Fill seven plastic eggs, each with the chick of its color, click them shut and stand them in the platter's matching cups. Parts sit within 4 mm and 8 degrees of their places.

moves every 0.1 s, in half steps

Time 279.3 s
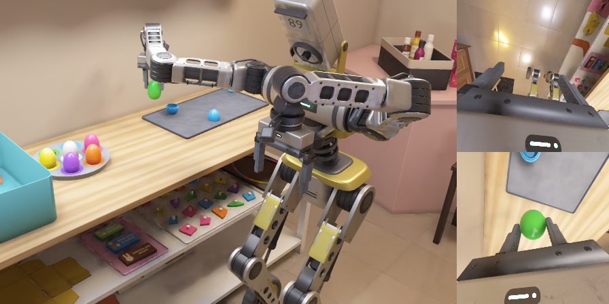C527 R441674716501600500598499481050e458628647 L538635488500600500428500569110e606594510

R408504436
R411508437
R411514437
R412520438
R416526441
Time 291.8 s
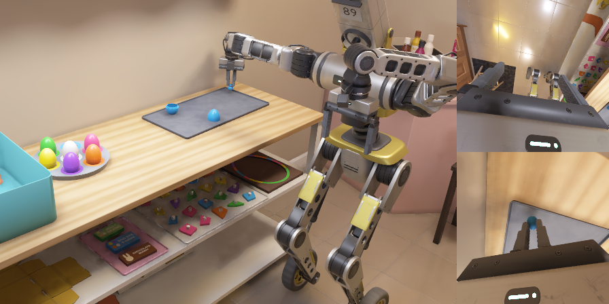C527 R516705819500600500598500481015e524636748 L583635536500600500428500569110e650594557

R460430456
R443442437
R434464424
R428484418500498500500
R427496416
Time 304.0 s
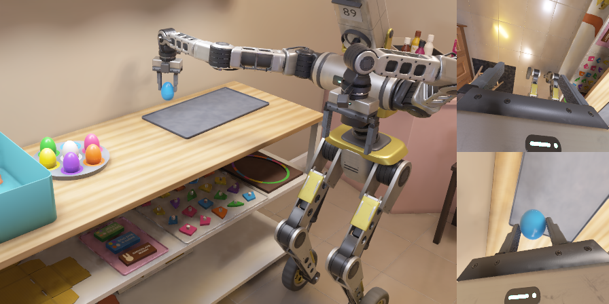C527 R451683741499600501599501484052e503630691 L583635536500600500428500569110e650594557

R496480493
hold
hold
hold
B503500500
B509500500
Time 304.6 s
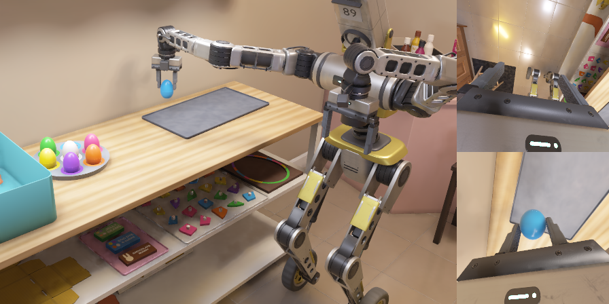C527 R450682740499600500599501484052e503629691 L583635536500600500428500569110e650594557

B517500500
B527500500
B536500500
B544500500
B551500500
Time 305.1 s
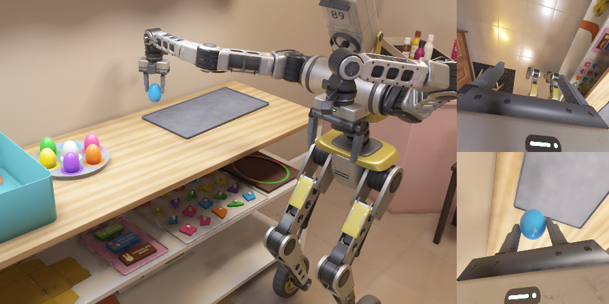C527 R438682727499600500599501484052e493629680 L570635523500600500428500569110e639594546

B557500501
B562500501
B566500500
B569500500
B570500500
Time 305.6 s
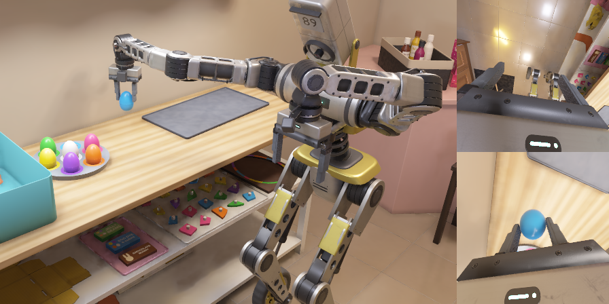C527 R413682701500600500599501484052e469629655 L546635497500600500428500569110e616594521

B570500500
B569500500
B566500501
B563500501
B558500500
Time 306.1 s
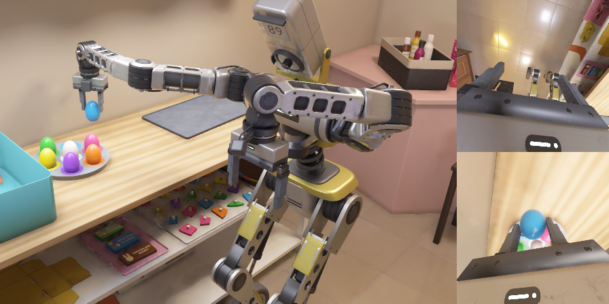C527 R388682675500600500599500484052e444629628 L522635471500600500428500569110e591594495

B553500500
B546500500
B538500500
B529500500
B520500500
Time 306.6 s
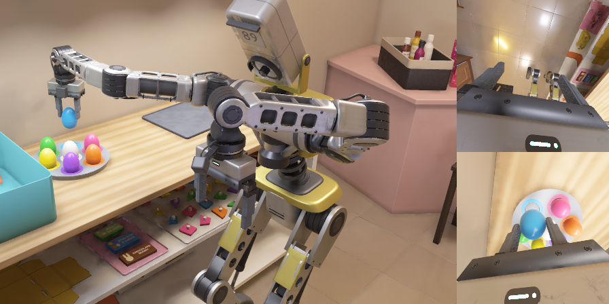C527 R374682660500600501599500484052e428629611 L507636456500600500428500569110e575594478

B511500500
hold
hold
hold
hold
hold
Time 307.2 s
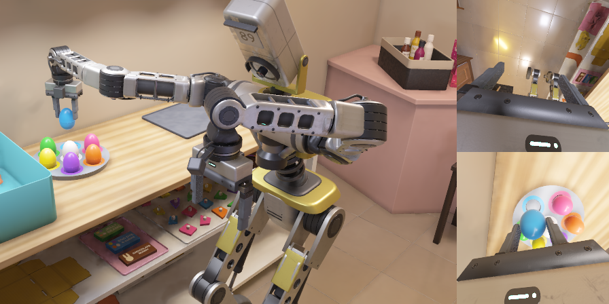C527 R373682659500600500599501484052e426629610 L506635455500600500428500569110e573594476

R500512500
R501528502499500498500
R501552502
R502568504
R501572502
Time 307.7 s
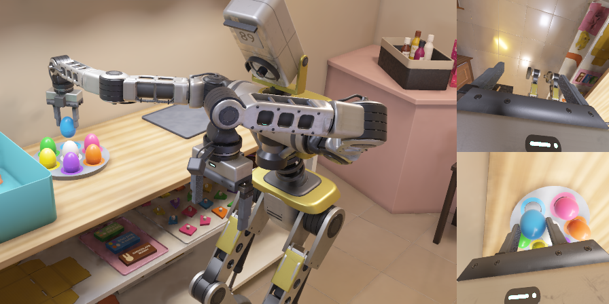C527 R373692659500600500599500484052e426634610 L506635455500600500428500569110e573594476

R501564502
R502546499
R502528499
R499514498
R498506501500500500512
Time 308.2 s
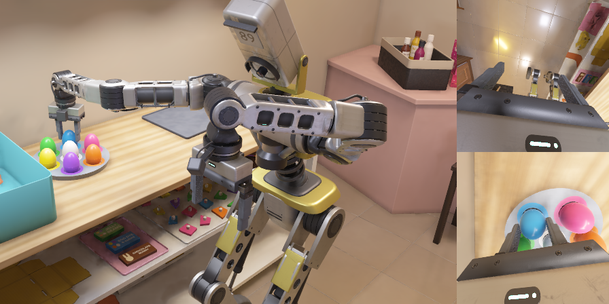C527 R373703659500600500599500484052e426639611 L506635455500600500428500569110e573594476

R500502500
hold
hold
R500498500
R500486500
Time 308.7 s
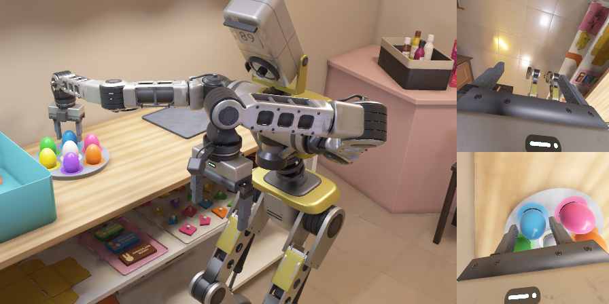C527 R373703659500600500599500484064e426639611 L506635455500600500428500569110e573594476

R500470500
R502446499
R510426497
R526416493
R543418488500500500540
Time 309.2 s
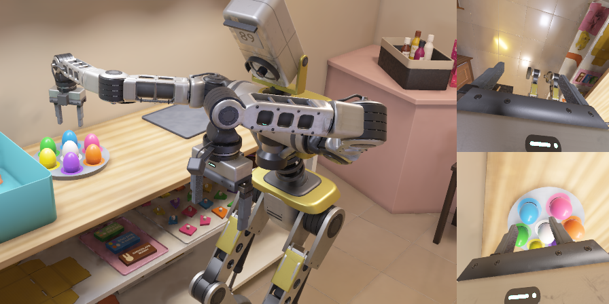C527 R377686658500600500599500484064e426631607 L506635455500600500428500569110e573594476

R564438479500500500540
R579460473500500500538
R589482470
R593496470
R585502472
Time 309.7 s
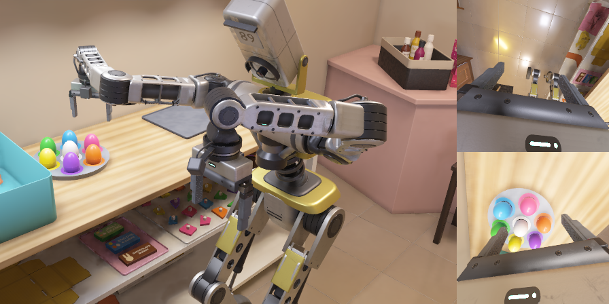C527 R397678651499600500599501484110e431625588 L506635455500600500428500569110e573594476

R573502476
R552502483
R531502490
R514502497
R504500500
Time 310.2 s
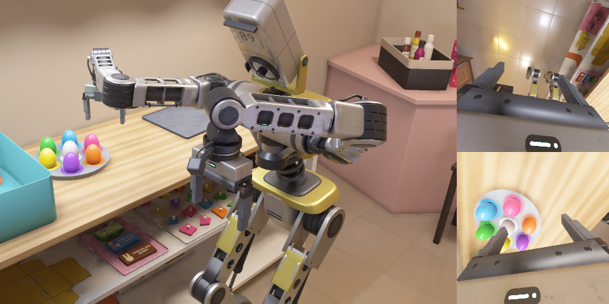C527 R409678647500600500599500484110e435624580 L506635455500600500428500569110e573594476

hold
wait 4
R501500502
hold
hold
hold
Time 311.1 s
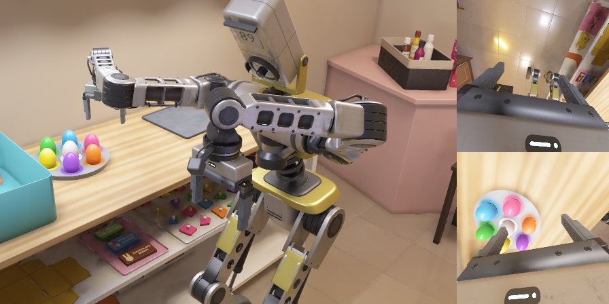C527 R409678648500600500599500484110e435624580 L506635455500600500428500569110e573594476

hold
hold
hold
hold
hold
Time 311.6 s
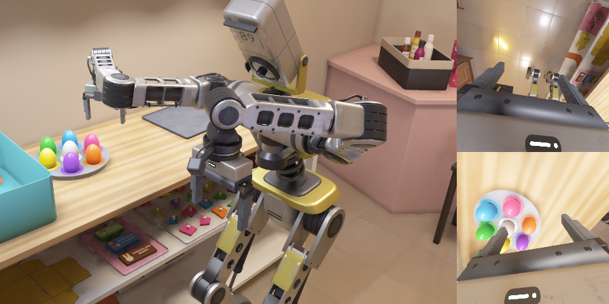C527 R409678648500600500599500484110e435624580 L506635455500600500428500569110e573594476

done
